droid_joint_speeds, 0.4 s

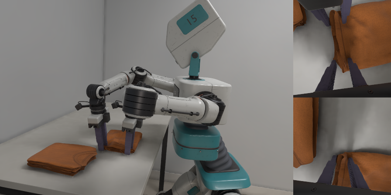R joints 105 -13 -114 55 -60 88 71, 466 63 798, -11 -14 -98, -16 -97 15, 34. L joints 103 40 -100 129 -86 73 78, 344 85 797, 6 -17 -98, -18 -97 15, 34. Torso joints 210. Base. Camera 271 1021 1213, 1 -98 -18, -100 -2 6

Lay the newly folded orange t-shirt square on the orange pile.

[0.01, 0.04, -0.01, 0.06, -0.01, -0.02, 0.01, 0.81, 0.00, -0.04, -0.01, -0.02, 0.01, -0.02, 0.01, 0.80, 0.000, 0.000, 0.000, 0.000]
